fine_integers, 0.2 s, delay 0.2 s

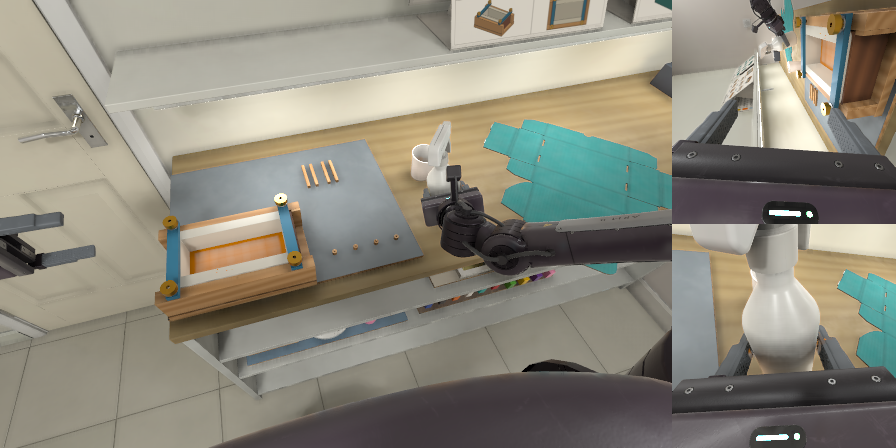R 535 -393 101, 80 -38 -46, -25 -91 32, 67. L 524 308 215, 8 -98 -16, 17 17 -97, 104. Base. Head -16 54. Camera 126 -20 654, 56 -16 -81, -28 -96 0
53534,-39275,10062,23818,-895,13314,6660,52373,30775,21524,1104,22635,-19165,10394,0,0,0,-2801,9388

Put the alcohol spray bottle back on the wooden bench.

51434,-47939,9882,22424,-5527,15009,6087,52576,31308,21472,1150,22567,-19034,10394,1,-1,1,-2800,9385
